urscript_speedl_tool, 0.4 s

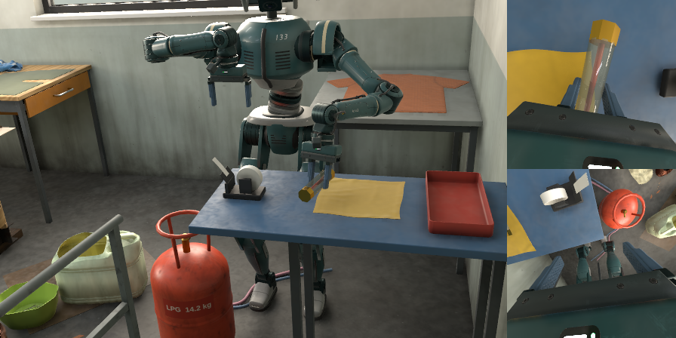R -108 502 1690, 0 100 0, -95 0 33, 110. L 146 704 1465, -14 96 -22, -85 0 52, 39. Base. Camera 769, -3 40 92, 100 7 0

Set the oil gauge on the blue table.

speedl(in_tool([0.000, 0.000, 0.000, 0.00, 0.00, 0.00]), a=5) # right
rq_move(0) # right
speedl(in_tool([-0.167, -0.201, -0.042, 0.10, 0.01, -0.41]), a=5) # left
rq_move(188) # left
set_base([0.000, 0.000, 0.000])
